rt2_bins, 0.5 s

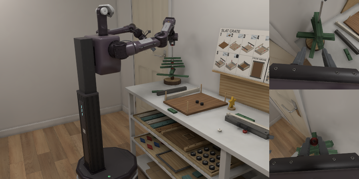R 729 -1 366, 54 45 -71, 64 -77 0, 21. L 632 144 313, 46 -53 -71, -75 -66 0, 44. Base. Camera -772 -1691 668, 51 80 -30, 83 -55 -4

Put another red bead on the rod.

0 130 130 116 128 128 128 255 128 128 128 128 128 128 152 128 128 128
